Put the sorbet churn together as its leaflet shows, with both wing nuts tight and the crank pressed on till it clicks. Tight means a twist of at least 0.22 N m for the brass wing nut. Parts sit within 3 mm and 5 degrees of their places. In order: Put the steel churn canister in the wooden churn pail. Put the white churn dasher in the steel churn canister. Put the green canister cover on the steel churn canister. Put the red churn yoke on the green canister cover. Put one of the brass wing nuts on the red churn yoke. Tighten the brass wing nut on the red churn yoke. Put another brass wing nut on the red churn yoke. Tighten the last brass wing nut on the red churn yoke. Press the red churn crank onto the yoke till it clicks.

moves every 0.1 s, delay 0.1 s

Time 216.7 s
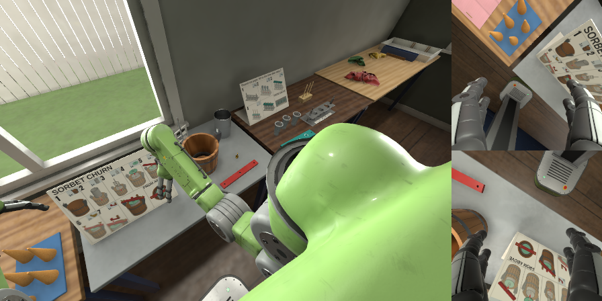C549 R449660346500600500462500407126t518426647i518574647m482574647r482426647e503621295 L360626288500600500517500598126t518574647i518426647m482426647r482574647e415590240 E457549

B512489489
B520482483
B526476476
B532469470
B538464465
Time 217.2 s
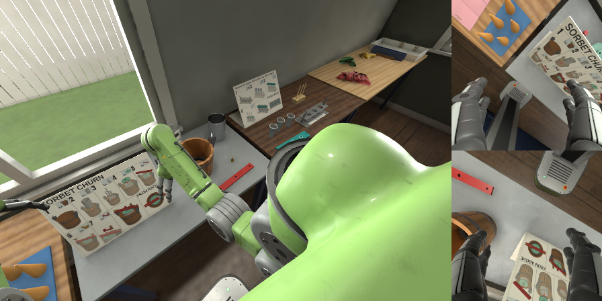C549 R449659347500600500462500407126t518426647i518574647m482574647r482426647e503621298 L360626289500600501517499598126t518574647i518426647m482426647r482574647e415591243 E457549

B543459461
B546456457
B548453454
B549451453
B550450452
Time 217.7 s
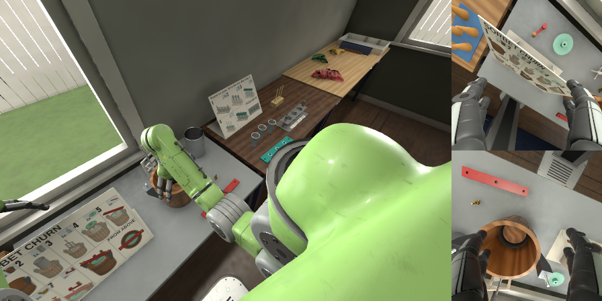C549 R449660346500600500462500407126t518426647i518574647m482574647r482426647e503621296 L361626288500600500517500598126t518574647i518426647m482426647r482574647e415590240 E457549

B551450452
B550452454
B547454456
B543458459
B540462463
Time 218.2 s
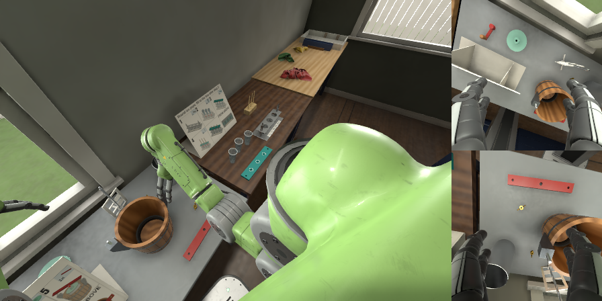C549 R449660345500600499462499407126t518426647i518574647m482574647r482426647e503621294 L361626288500600500517500598126t518574647i518426647m482426647r482574647e415590239 E457549

B535467468
B529472473
B522479479
B516486485
B509492492
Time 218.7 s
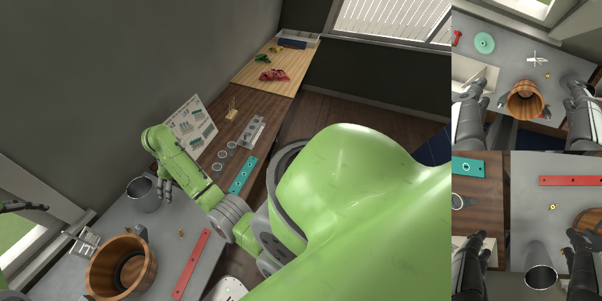C549 R449660345500600499462499407126t518426647i518574647m482574647r482426647e503621293 L361626287500600500517500598126t518574647i518426647m482426647r482574647e415590238 E457549

hold
hold
hold
hold
hold
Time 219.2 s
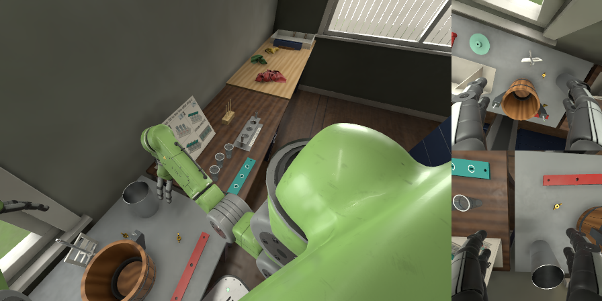C549 R449659346500600500462500407126t518426647i518574647m482574647r482426647e503621296 L361626288500600500517500598126t518574647i518426647m482426647r482574647e415590240 E457549

R501501502
hold
hold
hold
hold
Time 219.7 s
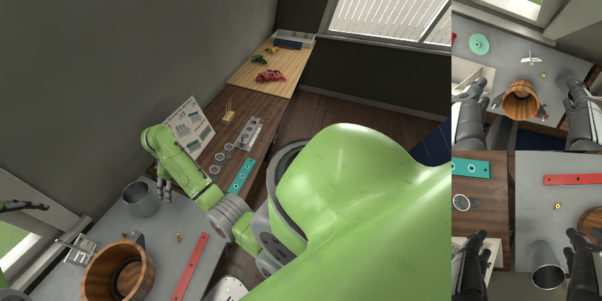C549 R449660346500600500462500407126t518426647i518574647m482574647r482426647e503621295 L360626288500600500517500598126t518574647i518426647m482426647r482574647e415590239 E457549

E502500
E517503
E546508
E581513
E612518
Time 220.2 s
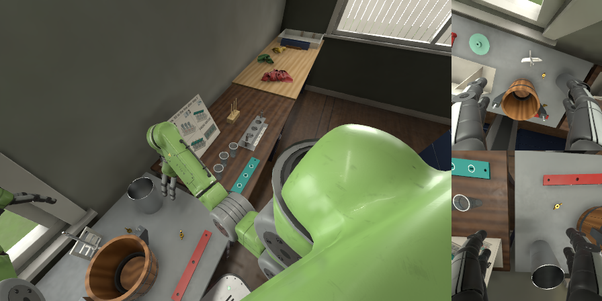C550 R456659349500600500456500410126t518426647i518574647m482574647r482426647e507620295 L364626297500600500523500597126t518574647i518426647m482426647r482574647e416590245 E460549

E631521
E635522
E623520
E596516
E559510
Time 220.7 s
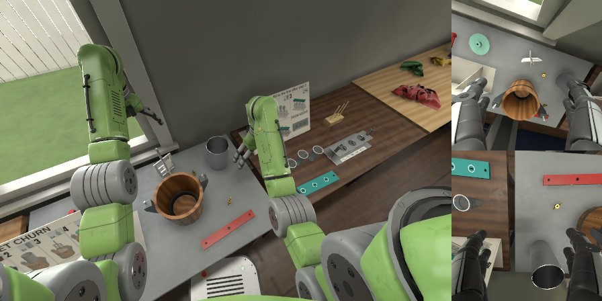C556 R536657352500600500411500454126t518426647i518574647m482574647r482426647e544618279 L430624365500600500577500564126t518574647i518426647m482426647r482574647e441588293 E497555

hold
hold
hold
hold
hold
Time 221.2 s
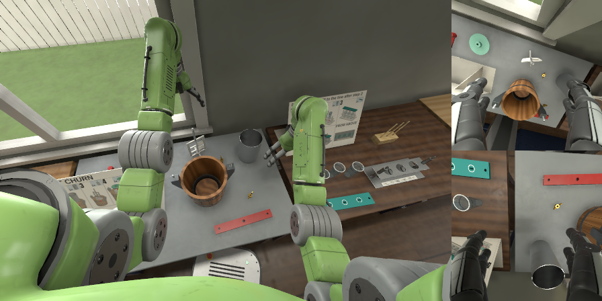C558 R559657343500600500404500473126t518426647i518574647m482574647r482426647e553618269 L459623377500600500588500547126t518574647i518426647m482426647r482574647e455588304 E509557

hold
R494500507
R487502516500498500500e496495517
R478503529500495500500e493492526
R470504538501493500500
R464505546501490500500
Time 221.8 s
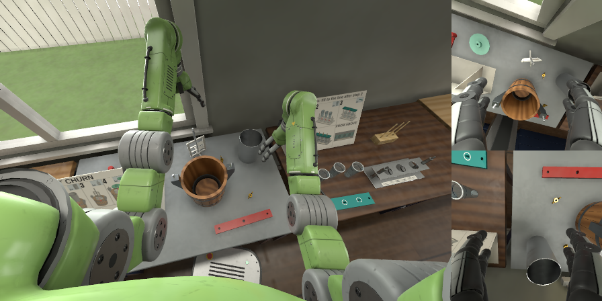C557 R553658352500600499405500468126t518426647i518574647m482574647r482426647e551616276 L459623377500600500588500547126t518574647i518426647m482426647r482574647e455587305 E509557

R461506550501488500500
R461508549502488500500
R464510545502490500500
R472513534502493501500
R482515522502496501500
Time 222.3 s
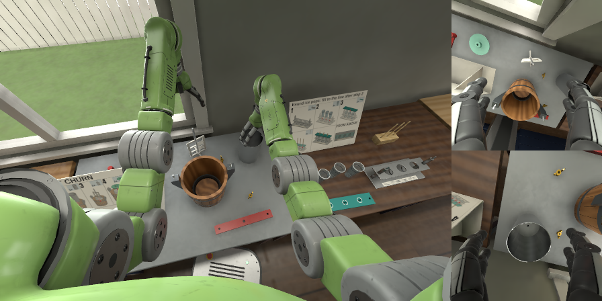C558 R534663376501600498413500451126t518426647i518574647m482574647r482426647e543607298 L459623377500600500588500547126t518574647i518426647m482426647r482574647e455587304 E509557

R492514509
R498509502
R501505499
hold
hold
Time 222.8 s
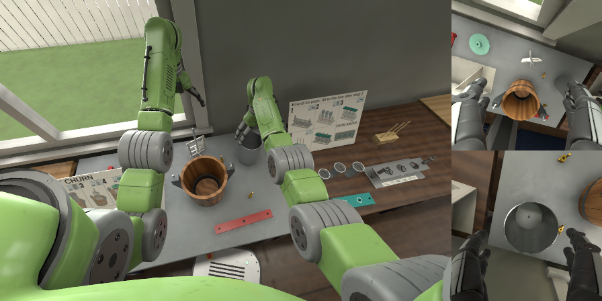C558 R530669381500600499414500449126t518426647i518574647m482574647r482426647e540604304 L459623377500600500588500547126t518574647i518426647m482426647r482574647e455587304 E509557

hold
hold
R498498488
R497497478
R498499478501500500500
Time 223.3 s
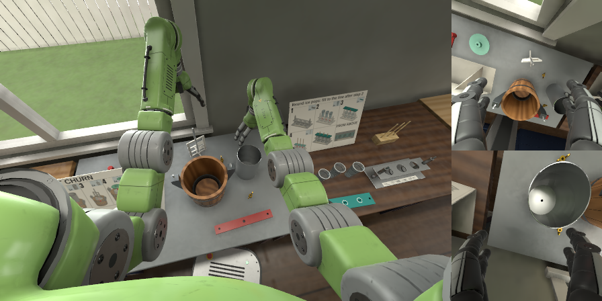C558 R530669378500600500414500449126t518426647i518574647m482574647r482426647e540606302 L459623376500600500588500547126t518574647i518426647m482426647r482574647e455587303 E509557

R500500484
R500501491
hold
hold
R501500499
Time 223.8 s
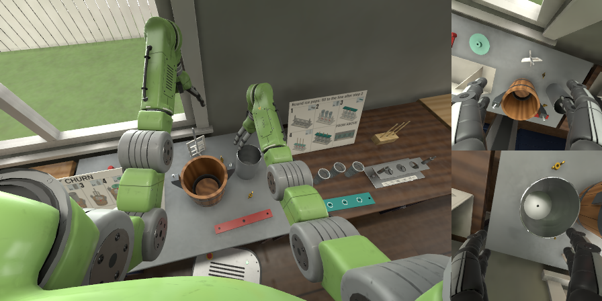C558 R529669374500600501414500449126t518426647i518574647m482574647r482426647e540612297 L459623377500600500588500547126t518574647i518426647m482426647r482574647e455587304 E509557

R501499497500499500500
R499496490500492500500
R498493482500483500500
R497494476500470500500
R496497473500459500500
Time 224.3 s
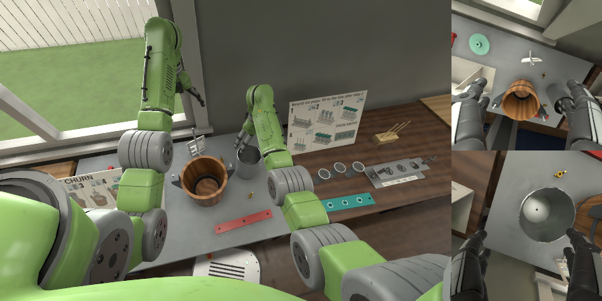C558 R529667369500600501424501435126t518426647i518574647m482574647r482426647e541613293 L459623376500600500588500547126t518574647i518426647m482426647r482574647e455587304 E509557

R496501472499458500500
R497504475499464500500
R498504482499477500500
R499504488499490500500
R499502494500497500500
